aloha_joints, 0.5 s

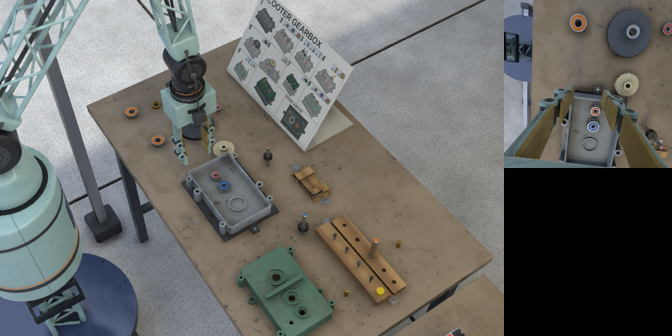R joints 10 33 141 -4 6 84, 511 -90 99, 0 -1 -100, 100 -1 0, 60. Torso joints 154. Camera 6 -1146 1547, 33 50 -80, 84 -55 0
[0.181, 0.583, 2.456, -0.070, 0.099, 1.465, 0.34, 0.154]

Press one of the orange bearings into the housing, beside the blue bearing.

[-0.048, 0.636, 2.552, 0.193, -0.049, 1.426, 0.34, 0.154]
